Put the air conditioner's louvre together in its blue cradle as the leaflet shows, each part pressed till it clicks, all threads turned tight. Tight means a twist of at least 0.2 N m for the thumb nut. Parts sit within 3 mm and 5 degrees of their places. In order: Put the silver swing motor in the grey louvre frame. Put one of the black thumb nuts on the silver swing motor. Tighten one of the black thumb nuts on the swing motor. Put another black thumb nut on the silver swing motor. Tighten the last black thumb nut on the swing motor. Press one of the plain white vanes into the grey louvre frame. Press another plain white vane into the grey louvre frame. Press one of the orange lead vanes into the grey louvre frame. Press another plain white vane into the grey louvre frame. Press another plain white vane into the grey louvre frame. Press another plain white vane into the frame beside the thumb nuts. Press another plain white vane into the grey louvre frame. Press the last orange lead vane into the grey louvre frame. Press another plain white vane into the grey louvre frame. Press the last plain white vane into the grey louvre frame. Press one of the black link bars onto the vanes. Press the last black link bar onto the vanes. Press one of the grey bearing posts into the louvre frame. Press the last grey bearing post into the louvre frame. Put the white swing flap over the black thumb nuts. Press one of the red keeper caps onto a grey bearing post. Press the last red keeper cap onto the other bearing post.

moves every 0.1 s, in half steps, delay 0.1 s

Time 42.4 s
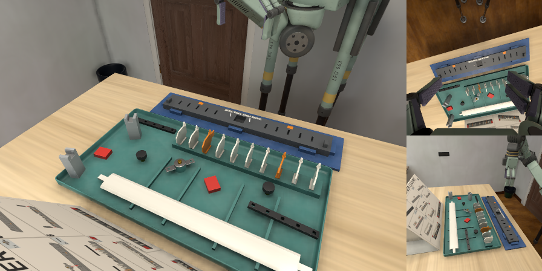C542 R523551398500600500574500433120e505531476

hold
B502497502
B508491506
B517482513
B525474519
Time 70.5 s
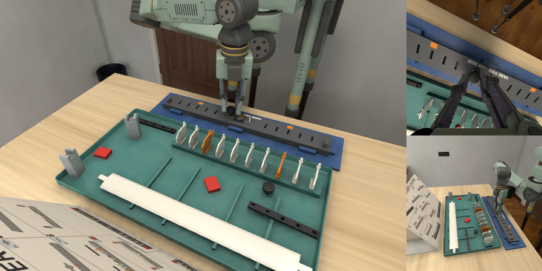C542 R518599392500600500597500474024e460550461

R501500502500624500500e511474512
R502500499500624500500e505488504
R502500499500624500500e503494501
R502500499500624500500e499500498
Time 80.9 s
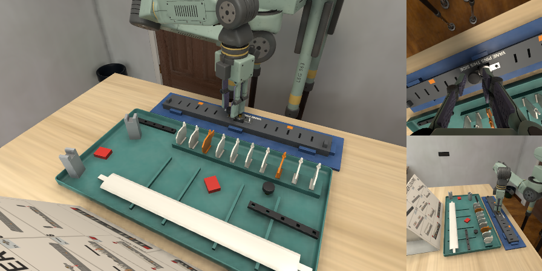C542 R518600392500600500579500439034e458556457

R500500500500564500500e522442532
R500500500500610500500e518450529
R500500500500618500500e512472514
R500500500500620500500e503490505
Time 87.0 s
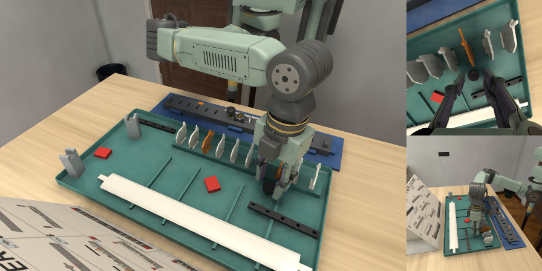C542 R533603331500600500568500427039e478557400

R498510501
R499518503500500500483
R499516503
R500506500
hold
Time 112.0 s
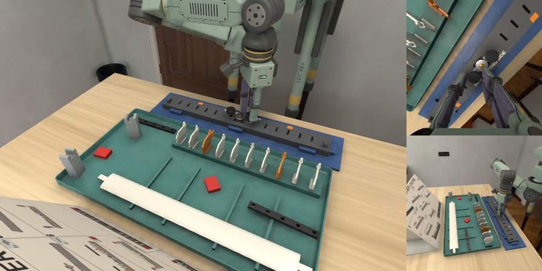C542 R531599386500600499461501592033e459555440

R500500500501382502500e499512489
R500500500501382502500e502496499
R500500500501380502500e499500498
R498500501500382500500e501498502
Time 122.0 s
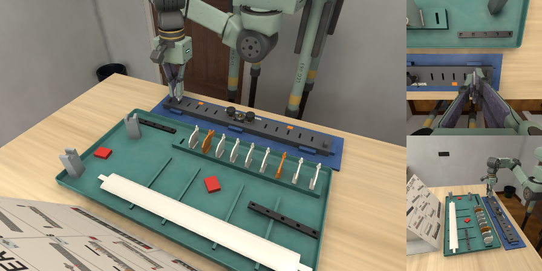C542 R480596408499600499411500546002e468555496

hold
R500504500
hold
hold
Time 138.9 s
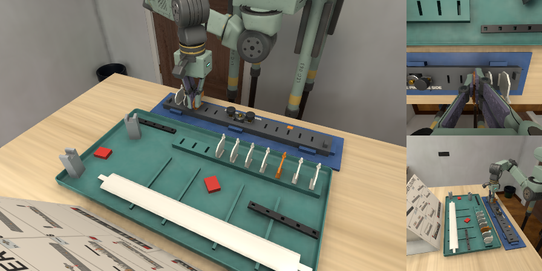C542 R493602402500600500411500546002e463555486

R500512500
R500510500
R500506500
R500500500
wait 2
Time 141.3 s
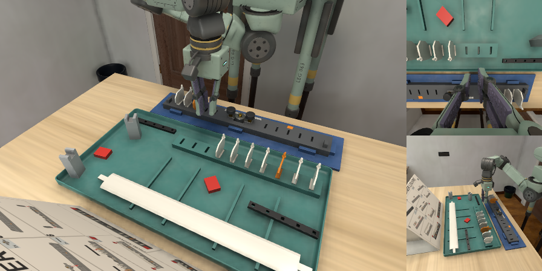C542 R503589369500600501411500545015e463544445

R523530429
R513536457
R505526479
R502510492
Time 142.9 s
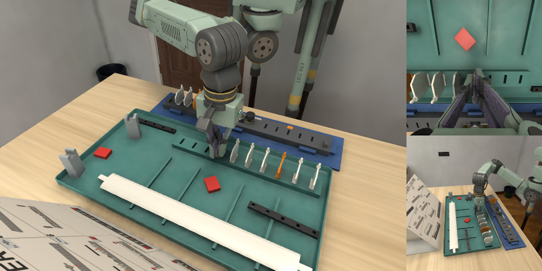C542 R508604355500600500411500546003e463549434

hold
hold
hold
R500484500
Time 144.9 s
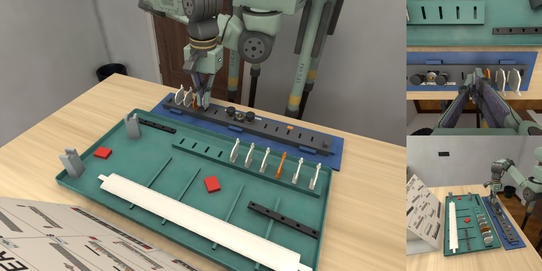C542 R500598399500600500411500546002e461554478

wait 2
R500502500
R500508500
R500512500
R500512500
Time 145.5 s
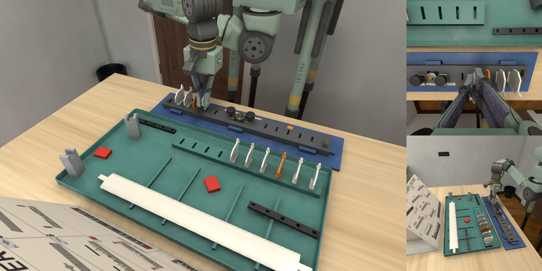C542 R500599398500600500411500546002e461554478

R500510500
R500512500
R500512500
R500512500
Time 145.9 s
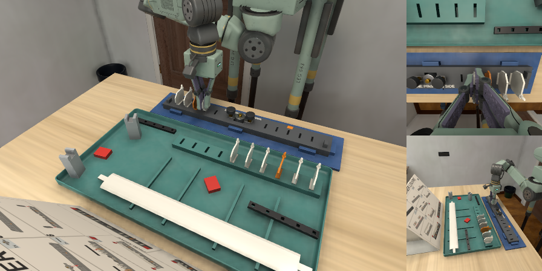C542 R500601398500600500411500546002e461555479

R500512500
R500514500
hold
R500510500
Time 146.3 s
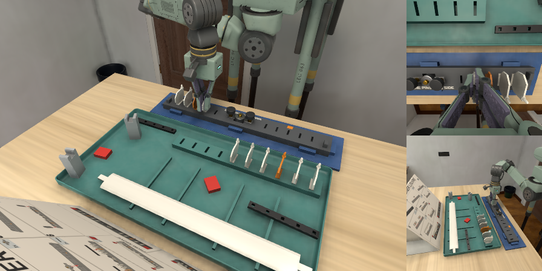C542 R500602399500600500411500546002e461556478

R500506500
R500502500
R500498500
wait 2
R500498500500500500510
R500498500500498500506
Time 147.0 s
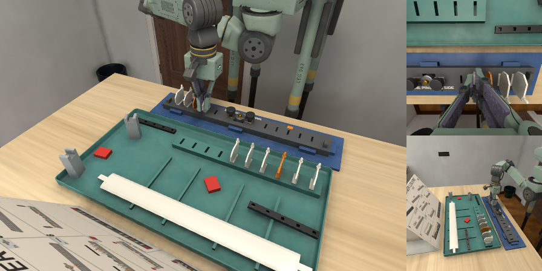C542 R500602399500600500411500546006e461556479

hold
R500500500500500500500
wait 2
R500476500
R499450498
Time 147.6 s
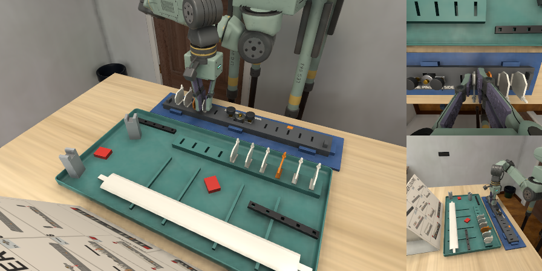C542 R500601399500600500411500545012e461555479

R505442488
R510450472
R518462445
R526472422500500500503
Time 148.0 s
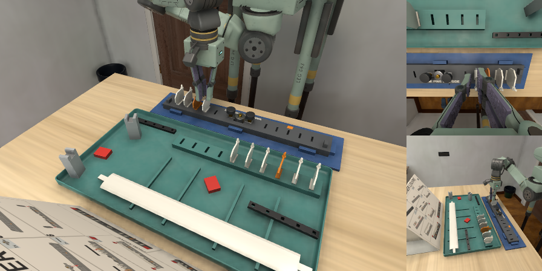C542 R501591396500600500411500545012e462550475

R532484403
R534494398e506478388
R535504395e499510376
R535512395e505518379
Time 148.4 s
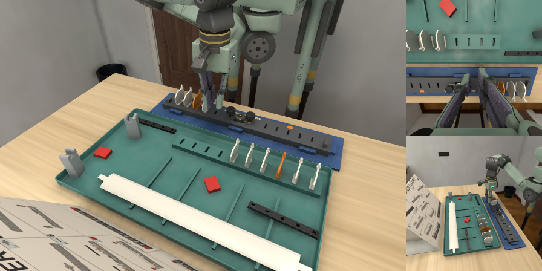C542 R508587375500600501411500545015e463543447

R533522401e517510396
R531526410e521506412
R523534433
R514536458
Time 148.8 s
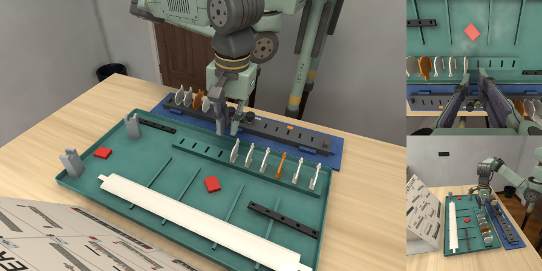C542 R514591357500600501411499545015e466544431

R505526479
hold
R500502500
hold
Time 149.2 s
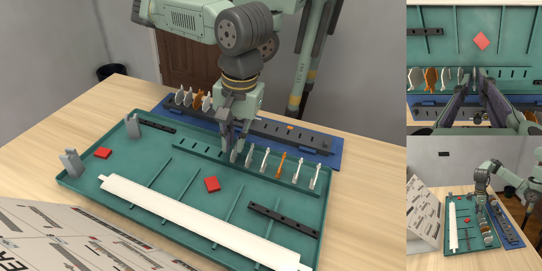C542 R516596351500600500411500545015e467546426

hold
hold
R498516501
R498532501
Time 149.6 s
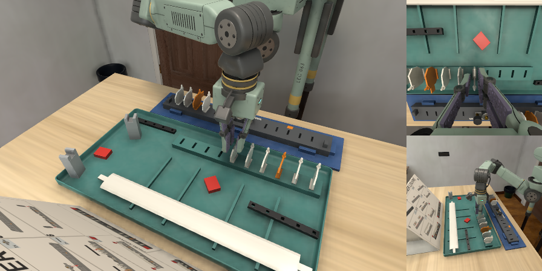C542 R516597351500600500411500545015e467547426

R500538500
R500536500500500500485
R501526502
R500514500
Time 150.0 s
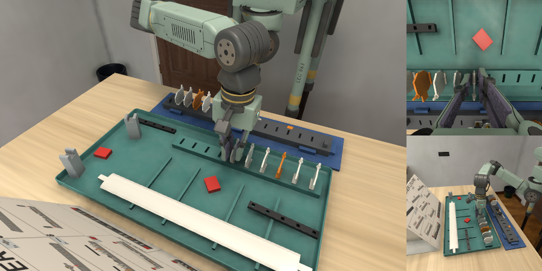C542 R516604351500600500411500545010e465550426

R500504500
hold
hold
hold
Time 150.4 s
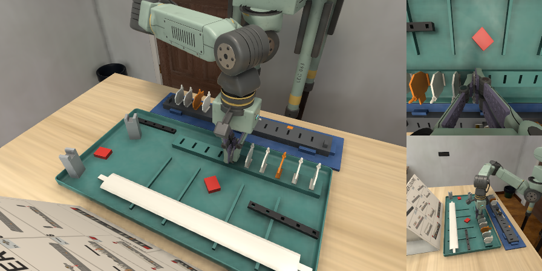C542 R516604351500600500411500545002e465550426

hold
R500484500
R499468503
R497462515
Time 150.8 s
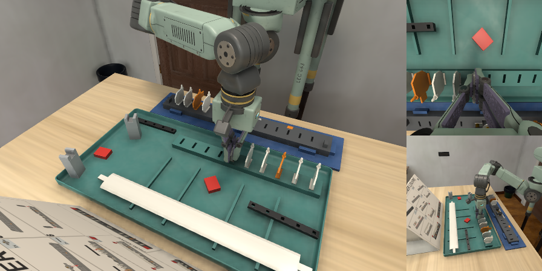C542 R516602351500600500411500545002e465550426

R493466533
R487474564
R480480595
R476484615
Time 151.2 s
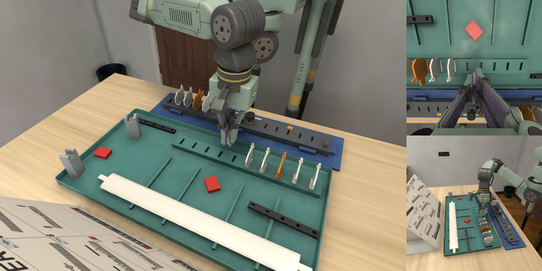C542 R514596361500600499411500545002e464546433

R475490622
R474498621e483526616
R477502610
R482508580
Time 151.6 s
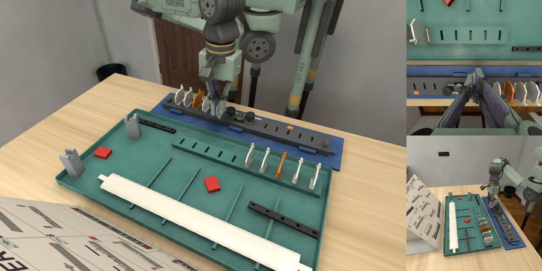C542 R508594388500600499411500546002e460551463

R489514551
R494516523
R499516507
R500510500
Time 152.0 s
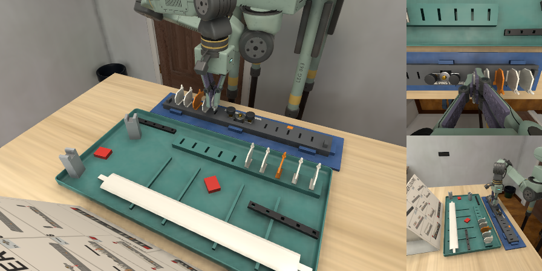C542 R507597395500600500411500545002e459554470

R500504500
hold
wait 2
R500502500
R500508500
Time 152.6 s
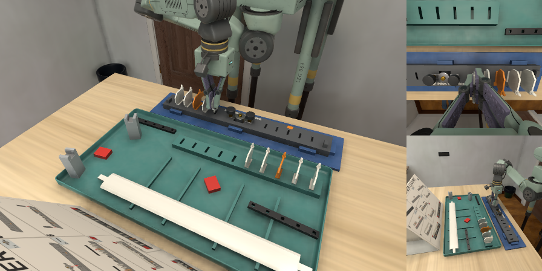C542 R507598395500600500411500545002e459554470

R501512502
R501512502
R500510500
R500512500
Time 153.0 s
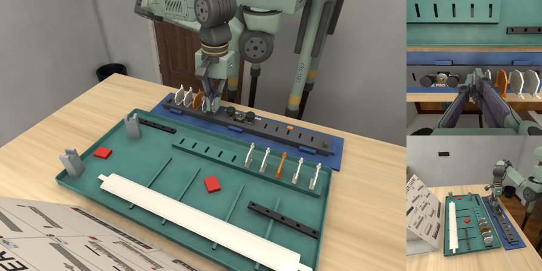C542 R507600395500600500411500545002e459555470

R500512500
R500512500
R500512500
R500512500
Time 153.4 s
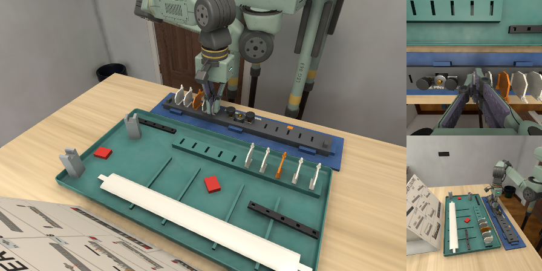C542 R507602395500600500411500545002e459556470

R500514500
R500510500
R500508500
R500502500
R500498500
hold
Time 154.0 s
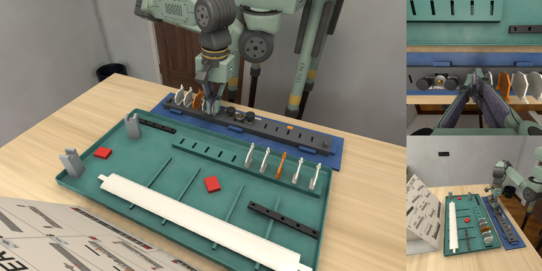C542 R507602395500600500411500545002e459556470

hold
hold
R500498500500500500510
R500498500500500500506
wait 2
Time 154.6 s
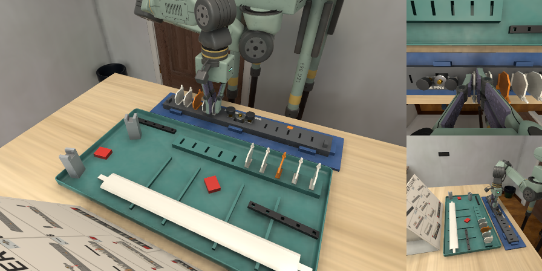C542 R507602395500600500411500545012e459556470

hold
hold
R500474500
R501450497
R504442486
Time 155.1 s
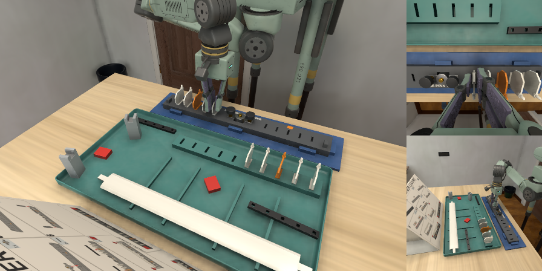C542 R507598395500600500411500545012e459555470

R510450472
R519462447
R528474421500500500503
R535488404
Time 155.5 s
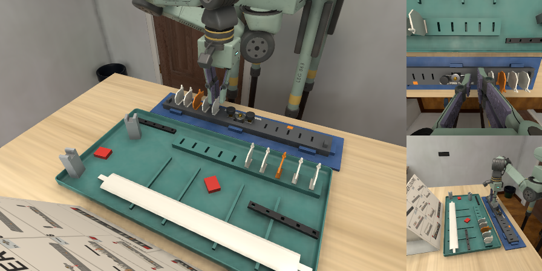C542 R510589387500600500411500545012e461548463

R536498399e517478393
R538506393e515506381
R538514393e514524379
R536522399e521522391
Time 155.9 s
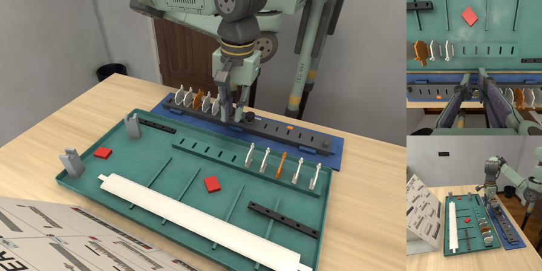C542 R517588365500600501411500545015e464543440

R531526410
R524530435
R516532457
R505522479
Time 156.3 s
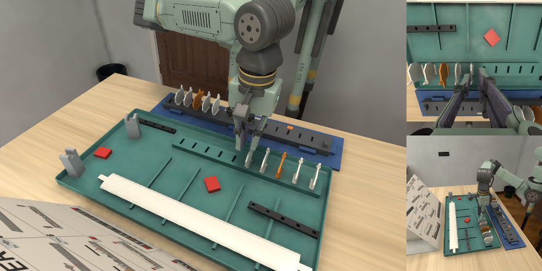C542 R524594349500600501411499545015e469546420

R501510493
hold
hold
hold
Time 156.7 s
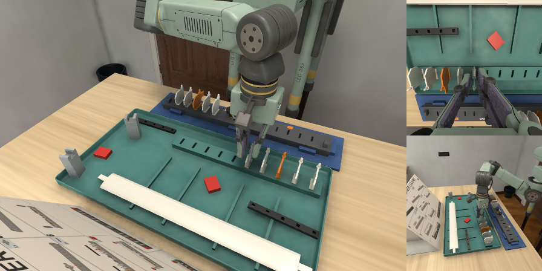C542 R524596347500600500411500545015e470547418

R500514500
R500530500
R498538501
R499536503500500500485
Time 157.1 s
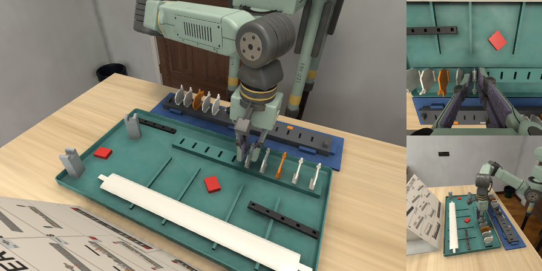C542 R524601347500600500411500545015e469550418

R500526500
R500514500
hold
hold
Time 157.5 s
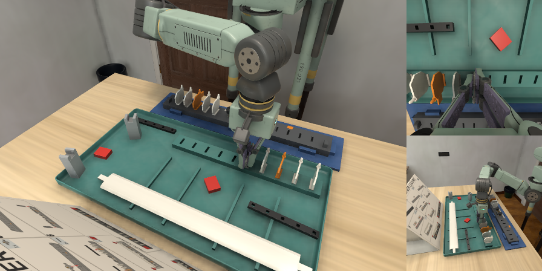C542 R524604347500600500411500546003e468551418

hold
hold
hold
R500486500
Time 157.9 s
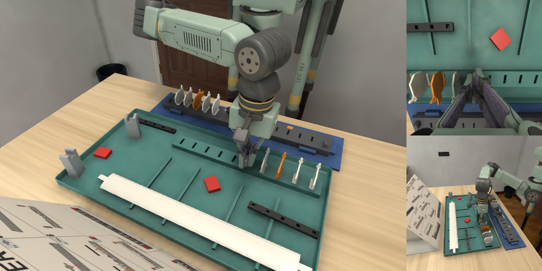C542 R524604347500600500411500546002e468551418

R501472502
R506464511
R512468523
R523474547
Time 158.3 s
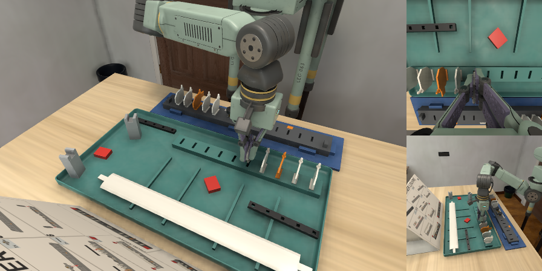C542 R525599349500600500411500546002e469549419

R533478566
R541484580
R544488586
R543494584e490504524
